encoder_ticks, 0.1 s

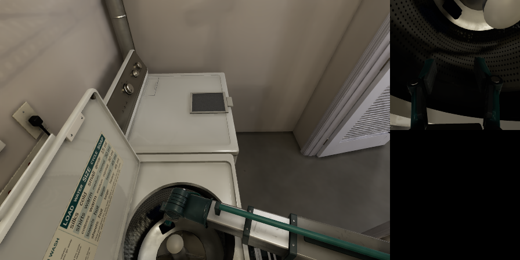R joints -70 83 84 84 -4 -66 -8, 302 644 867, 16 26 -95, -97 20 -11, 55. Torso joints 670. Base. Camera 33 517 1669, 68 2 -74, 0 -100 -2
1254,2993,84,84,2003,1303,1954,55,670,0,0,2048

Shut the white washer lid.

1260,3065,77,77,2007,1232,1966,55,670,0,0,2048
